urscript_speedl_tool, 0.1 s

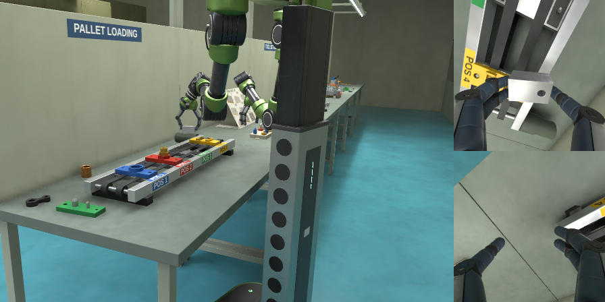R 140 358 2108, 0 100 0, -76 0 -65, 80, tips 0 -49 145, 12 48 147, -12 48 147. L -178 367 1935, 3 100 -1, -100 3 8, 58, tips 0 38 145, 12 -37 146, -12 -37 146. Base. Camera 525, 1 24 97, 100 -3 0

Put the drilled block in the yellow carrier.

speedl(in_tool([0.000, 0.000, 0.000, 0.00, 0.00, 0.00]), a=5) # right
rq_move(93) # right
set_thumb([0.000, 0.000, 0.000]) # right
set_index([0.000, 0.000, 0.000]) # right
set_middle([0.000, 0.000, 0.000]) # right
speedl(in_tool([-0.105, -0.134, 0.049, 0.07, 0.00, 0.63]), a=5) # left
rq_move(167) # left
set_thumb([0.000, 0.000, 0.000]) # left
set_index([0.000, 0.000, 0.000]) # left
set_middle([0.000, 0.000, 0.000]) # left
set_base([0.000, 0.000, 0.00])
